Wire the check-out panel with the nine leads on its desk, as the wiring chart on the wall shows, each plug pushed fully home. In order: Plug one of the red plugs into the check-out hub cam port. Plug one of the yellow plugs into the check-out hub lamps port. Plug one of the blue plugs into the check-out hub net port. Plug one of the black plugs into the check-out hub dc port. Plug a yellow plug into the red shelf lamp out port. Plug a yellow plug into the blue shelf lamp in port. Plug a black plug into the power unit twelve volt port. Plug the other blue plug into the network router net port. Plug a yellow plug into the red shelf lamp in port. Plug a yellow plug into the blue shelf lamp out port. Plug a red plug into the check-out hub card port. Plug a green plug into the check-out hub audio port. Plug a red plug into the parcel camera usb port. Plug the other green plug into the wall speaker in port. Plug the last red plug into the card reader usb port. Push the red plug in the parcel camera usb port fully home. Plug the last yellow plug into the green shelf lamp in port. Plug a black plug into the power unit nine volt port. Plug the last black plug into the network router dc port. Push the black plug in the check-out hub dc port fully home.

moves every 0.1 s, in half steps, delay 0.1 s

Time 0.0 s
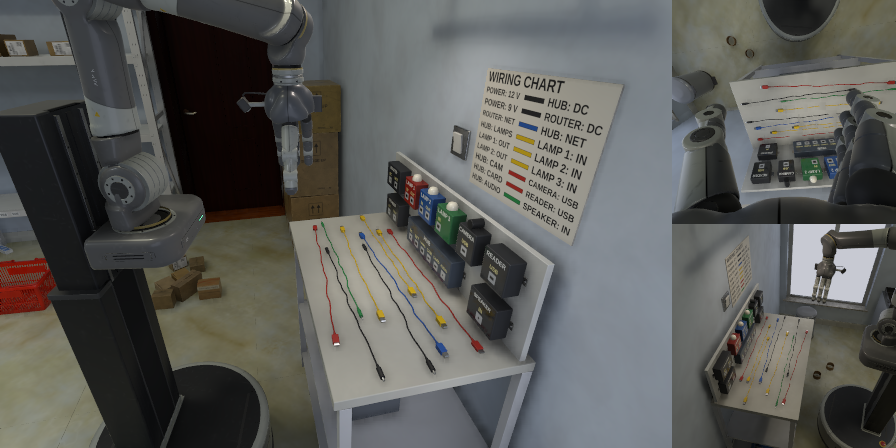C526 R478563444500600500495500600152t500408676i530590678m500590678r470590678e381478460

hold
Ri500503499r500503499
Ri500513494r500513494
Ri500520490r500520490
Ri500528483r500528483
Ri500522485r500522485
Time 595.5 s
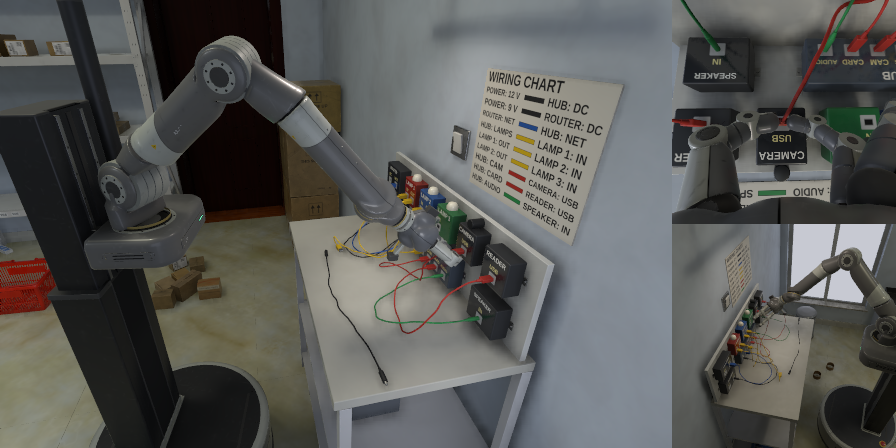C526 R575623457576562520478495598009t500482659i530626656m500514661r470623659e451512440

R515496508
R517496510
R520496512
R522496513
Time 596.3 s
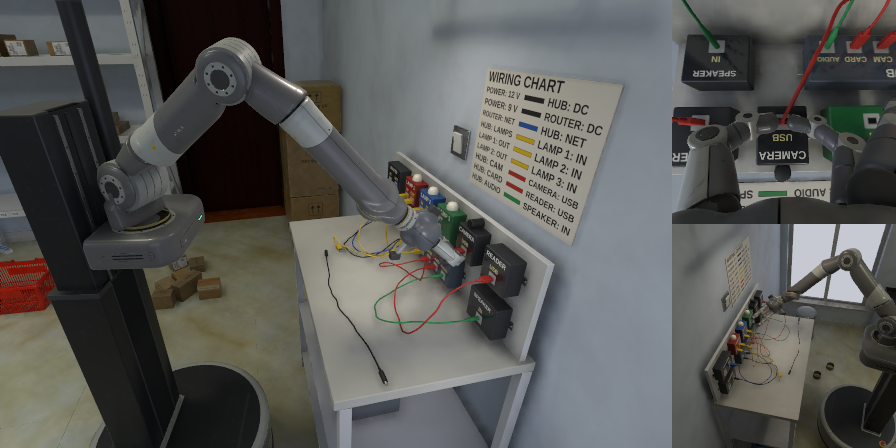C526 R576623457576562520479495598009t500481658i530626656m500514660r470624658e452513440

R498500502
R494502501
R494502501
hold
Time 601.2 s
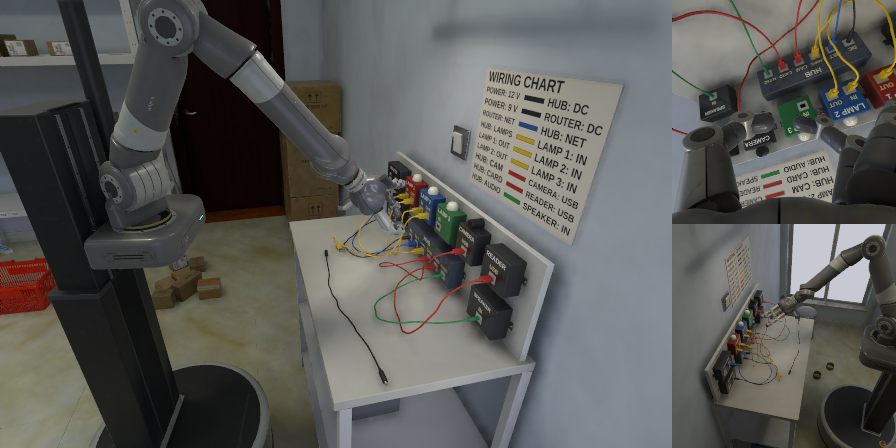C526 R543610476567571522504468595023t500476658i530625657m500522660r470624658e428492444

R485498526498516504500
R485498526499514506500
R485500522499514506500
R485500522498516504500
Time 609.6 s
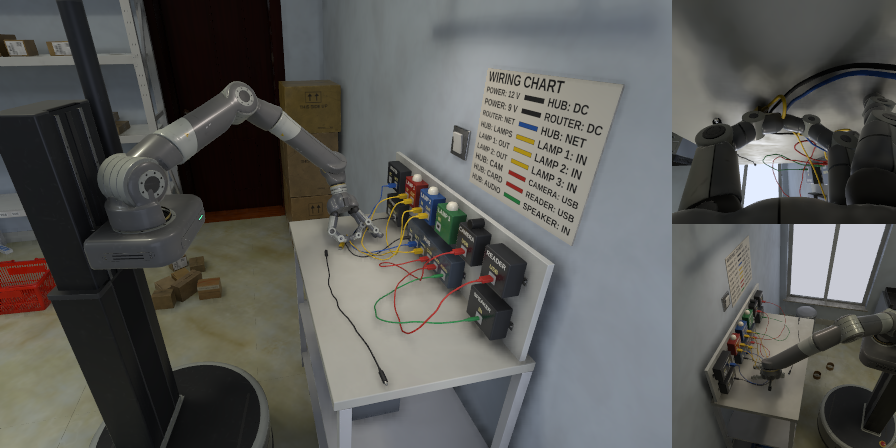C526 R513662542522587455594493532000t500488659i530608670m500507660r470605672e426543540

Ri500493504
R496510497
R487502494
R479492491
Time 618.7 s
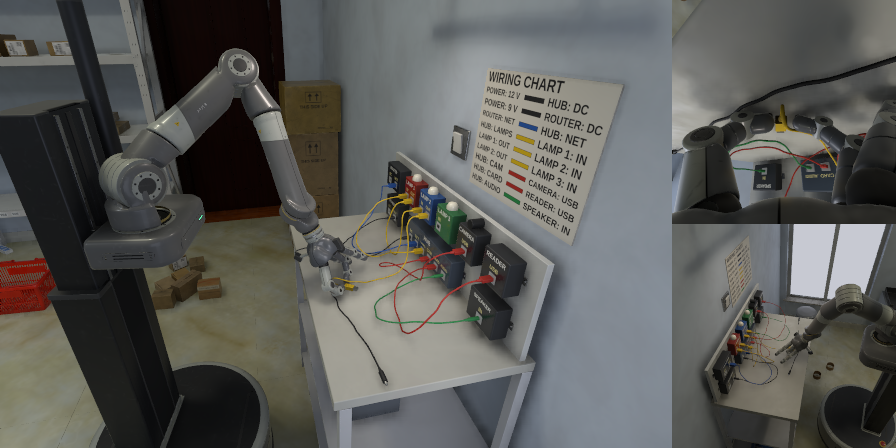C526 R507665478548587487535494593021t500476657i530626656m500520660r470625657e434521520

Rm500495500
Rt500497501m500495500
Rt500497501m500495500
Rm500495500
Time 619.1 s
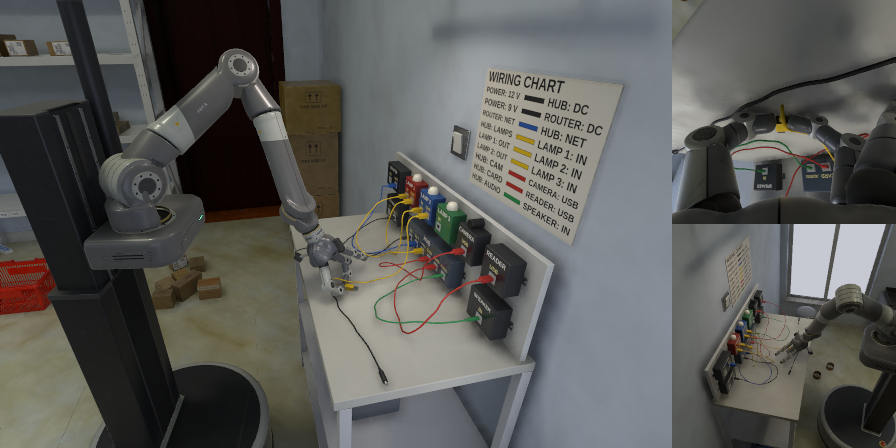C526 R507665478548587487535495593014t500478657i530627654m500515660r470625657e434521521

Rm500495500
Rt500505500i500496504m500492496r500498502
Rt500512496i500493507m500484490r500495505
Rt500517493i500490508m500478484r500493506
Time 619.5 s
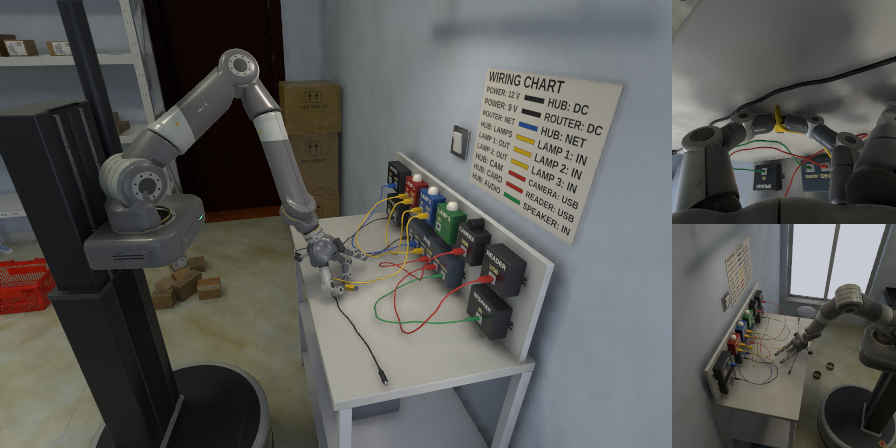C526 R507665479548587487535494593010t500477656i530627655m500510660r470624657e434521520

R500500502i500490509r500492507
R500490500t500516493i500488510m500477485r500492506
R500478496t500517492i500488510m500476484r500492506
R500468496m500475483r500493505
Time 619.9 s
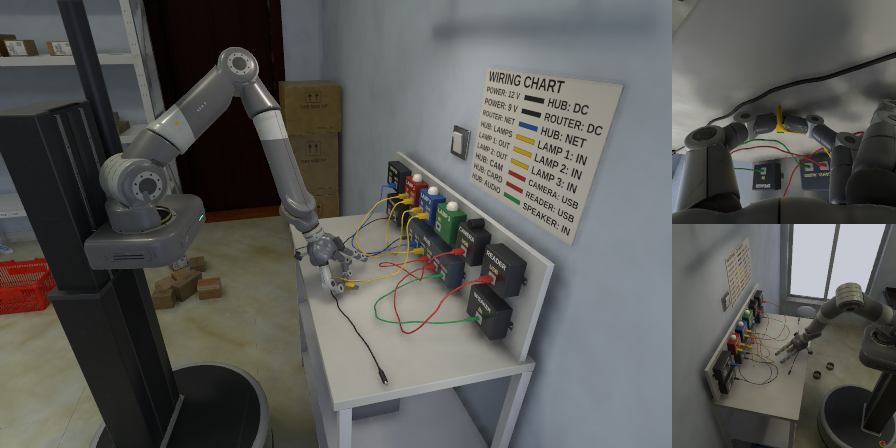C526 R507664479548587488535494594008t500479657i530621660m500511660r470615665e434519520

R500458498t500515492i500492506m500476484
R500452500t500512494i500493504m500481488r500499501
R500458500t500509496i500495503m500486492r500499500
R500470500500500500500
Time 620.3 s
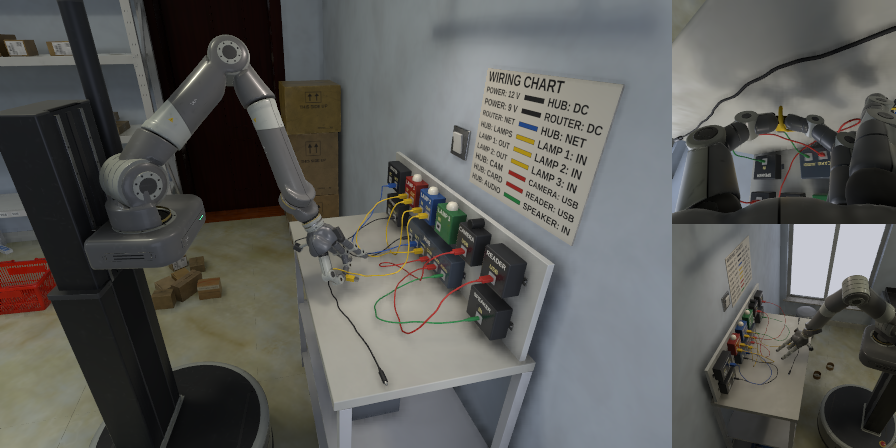C526 R507655479548586486535495594008t500480658i530609670m500511661r470606671e429511515

R502486500i500495503
Rr500496502
R500500500r500495503
hold
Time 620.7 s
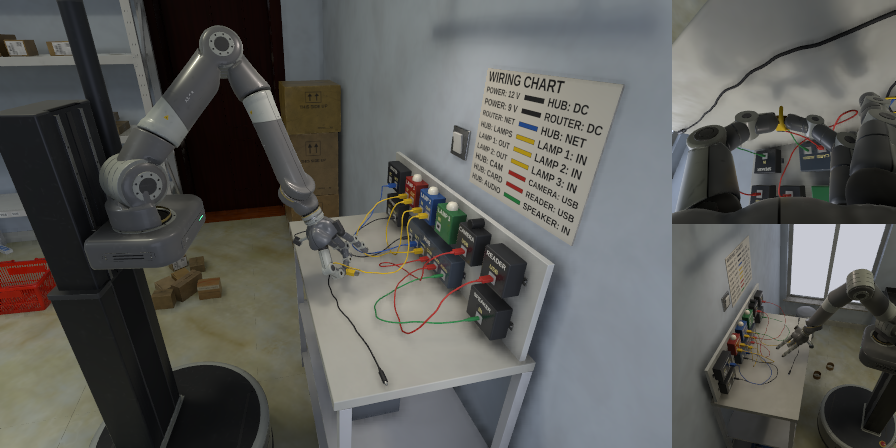C526 R507651478548587486535495594008t500480658i530603673m500511662r470605672e427508512

Ri500507495r500509494
Ri500512492r500514491
Ri500514491r500514491
Ri500513490r500513490
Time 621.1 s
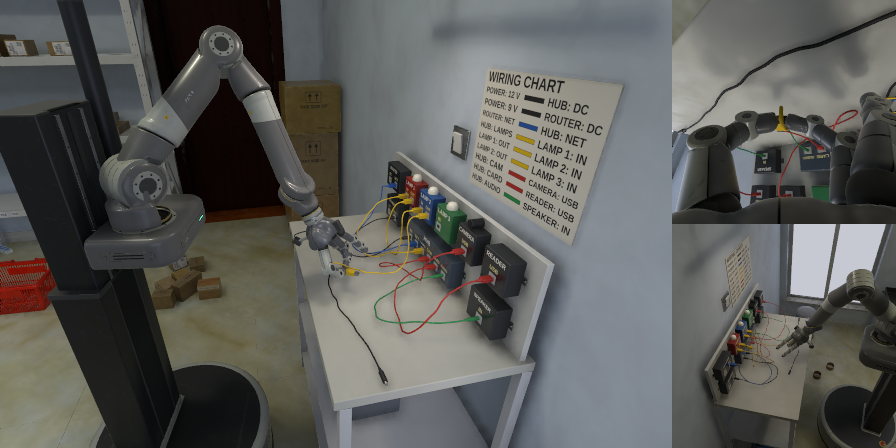C526 R507651479548586486535496594008t500480658i530607670m500511662r470609669e427508512

Ri500511491r500509492
Ri500505496r500505496
hold
Ri500505496r500505496
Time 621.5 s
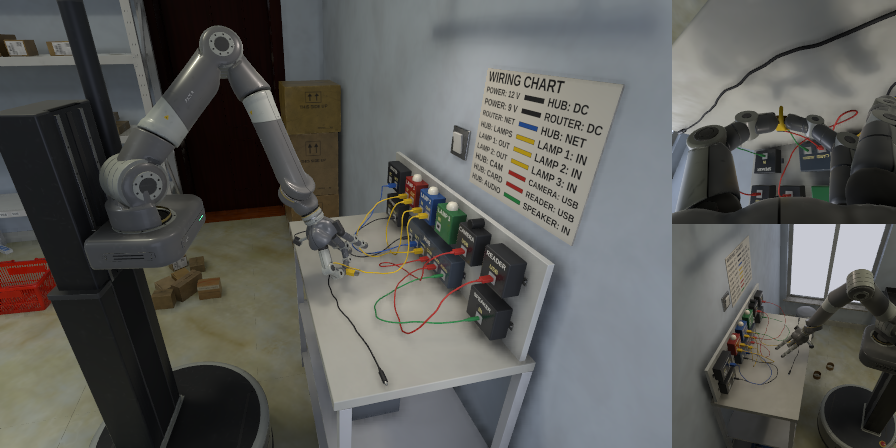C526 R507651479548586486535495594008t500480658i530619662m500511662r470618663e427508512

hold
hold
R512490503498496500500
R525480505498492502500
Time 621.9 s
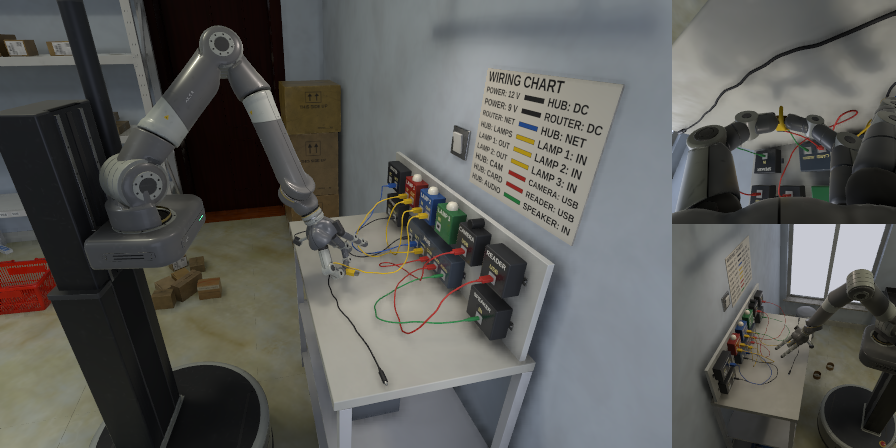C526 R507651479548586486535495594008t500480658i530622659m500511662r470623659e427508512

R539468507496486502500
R552456510492480503500
R558440513490474503500
R560428511488470501500
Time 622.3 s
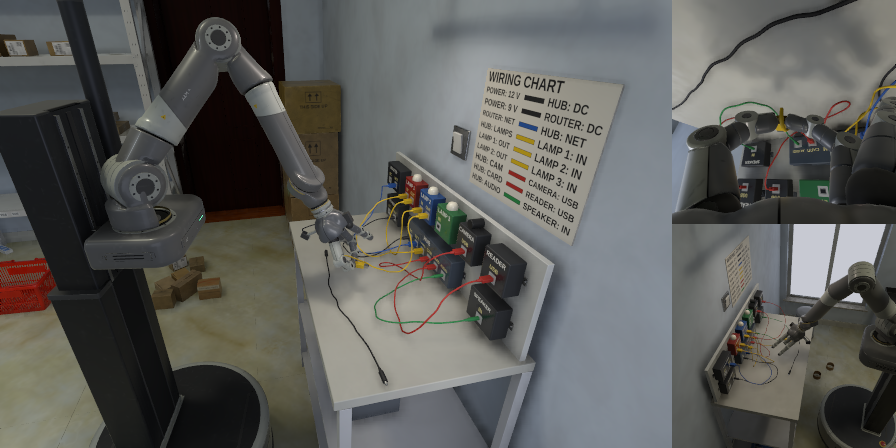C526 R515645480548587488524500597008t500480658i530622659m500511662r470623659e429502502

R561426509490468499500
R562432511492470499500e506476413
R564446512498474500500e513490428
R564462514504478500500e524502433
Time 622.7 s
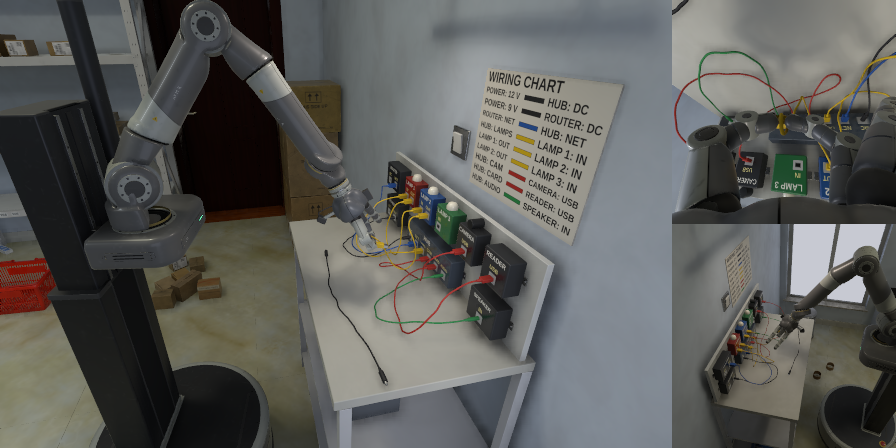C526 R529629483550586492502508600008t500480659i530622659m500511662r470623659e430494482

R566470512506480499500e530510436
R572476515508480499500e541520437
R579480519510482501500e546528434
R572492515508488501500e549534452
